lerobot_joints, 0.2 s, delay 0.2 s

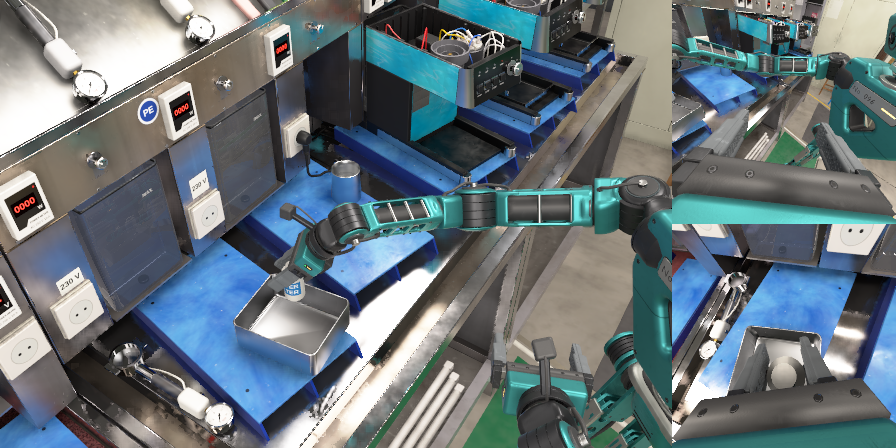R joints 76 26 -51 56 -148 75 39, 728 -312 999, 64 -24 -73, -34 -94 1, 45. L joints 64 35 -30 98 -50 89 -42, 387 74 1164, -34 -88 -33, -93 36 -1, 94. Torso joints 163. Camera 731 574 1893, -10 -75 -66, -99 16 -4
{"right_j1.pos": 75.5, "right_j2.pos": 26.0, "right_j3.pos": -51.1, "right_j4.pos": 55.6, "right_j5.pos": -147.5, "right_j6.pos": 74.5, "right_j7.pos": 39.1, "right_grip.pos": 47, "left_j1.pos": 63.8, "left_j2.pos": 34.7, "left_j3.pos": -30.0, "left_j4.pos": 98.1, "left_j5.pos": -50.3, "left_j6.pos": 88.8, "left_j7.pos": -42.3, "left_grip.pos": 100, "t1.pos": 162.5}

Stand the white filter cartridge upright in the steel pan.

{"right_j1.pos": 81.8, "right_j2.pos": 16.9, "right_j3.pos": -55.6, "right_j4.pos": 37.5, "right_j5.pos": -145.2, "right_j6.pos": 66.7, "right_j7.pos": 36.4, "right_grip.pos": 37, "left_j1.pos": 63.8, "left_j2.pos": 34.7, "left_j3.pos": -29.9, "left_j4.pos": 98.1, "left_j5.pos": -50.3, "left_j6.pos": 88.8, "left_j7.pos": -42.3, "left_grip.pos": 100, "t1.pos": 162.8}
